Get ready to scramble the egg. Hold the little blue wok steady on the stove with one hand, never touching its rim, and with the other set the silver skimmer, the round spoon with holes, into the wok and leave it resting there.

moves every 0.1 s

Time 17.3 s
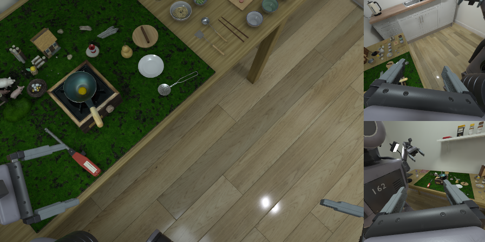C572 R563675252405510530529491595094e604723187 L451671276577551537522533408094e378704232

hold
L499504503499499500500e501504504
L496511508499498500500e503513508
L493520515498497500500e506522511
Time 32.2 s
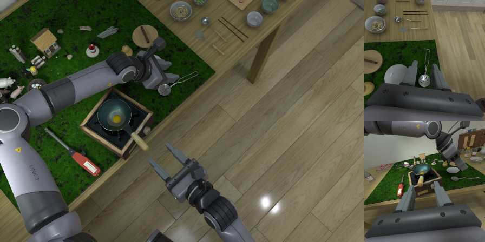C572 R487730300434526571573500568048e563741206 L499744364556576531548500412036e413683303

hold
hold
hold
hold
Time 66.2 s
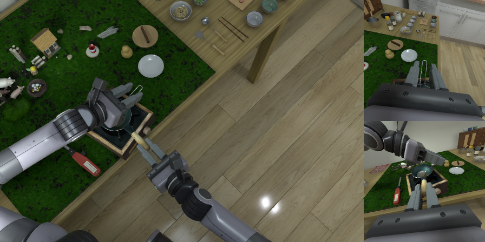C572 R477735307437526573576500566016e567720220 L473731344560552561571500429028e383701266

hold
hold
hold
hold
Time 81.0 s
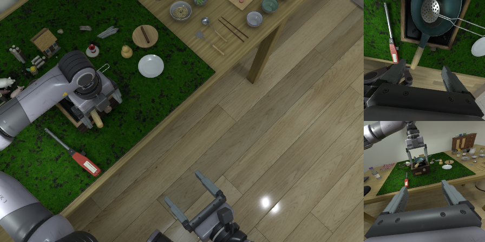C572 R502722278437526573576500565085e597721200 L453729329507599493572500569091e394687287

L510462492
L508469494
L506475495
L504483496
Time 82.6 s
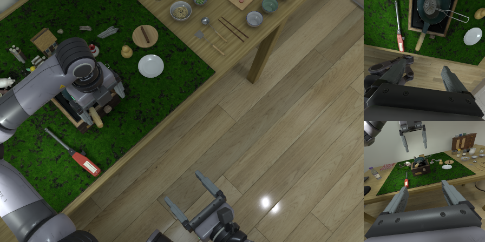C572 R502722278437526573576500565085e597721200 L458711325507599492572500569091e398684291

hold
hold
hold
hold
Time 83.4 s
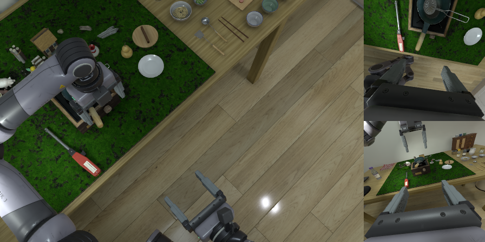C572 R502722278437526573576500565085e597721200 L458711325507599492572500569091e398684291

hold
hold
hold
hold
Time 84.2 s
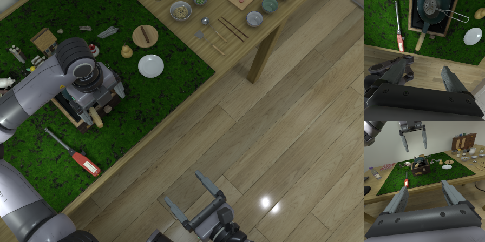C572 R502722278437526573576500565085e597721200 L458711325507599492572500569091e398684291

hold
hold
hold
hold
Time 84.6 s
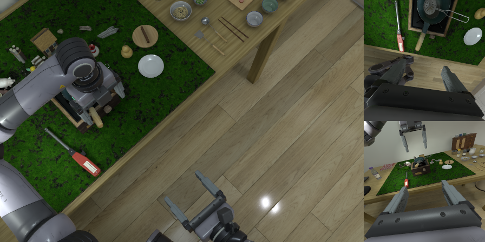C572 R502722278437526573576500565085e597721200 L458711325507599492572500569091e398684291

hold
hold
hold
hold
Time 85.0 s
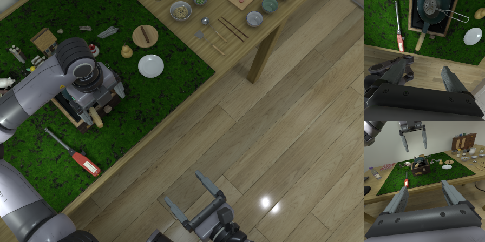C572 R502722278437526573576500565085e597721200 L458711325507599492572500569091e398684291

hold
hold
hold
hold
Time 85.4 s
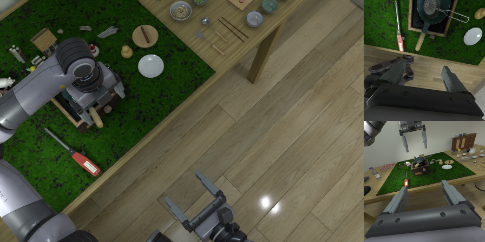C572 R502722278437526573576500565085e597721200 L458711325507599492572500569091e398684291

hold
hold
hold
hold
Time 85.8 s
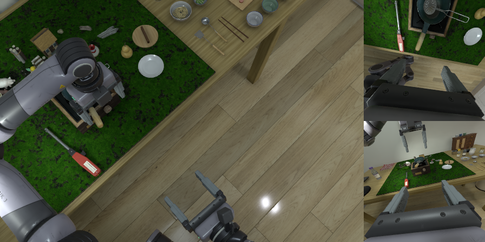C572 R502722278437526573576500565085e597721200 L458711325507599492572500569091e398684291

hold
hold
hold
hold
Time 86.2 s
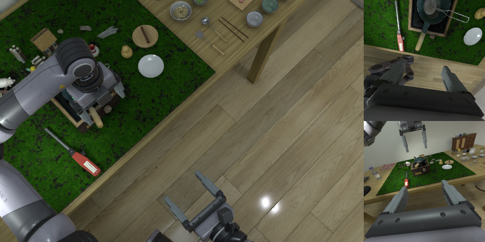C572 R502722278437526573576500565085e597721200 L458711325507599492572500569091e398684291

hold
hold
hold
hold
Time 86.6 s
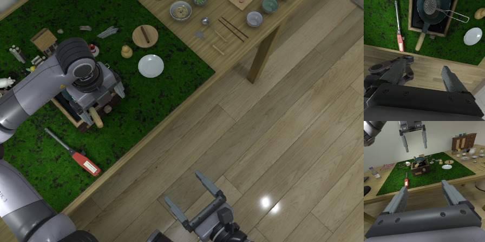C572 R502722278437526573576500565085e597721200 L458711325507599492572500569091e398684291

done
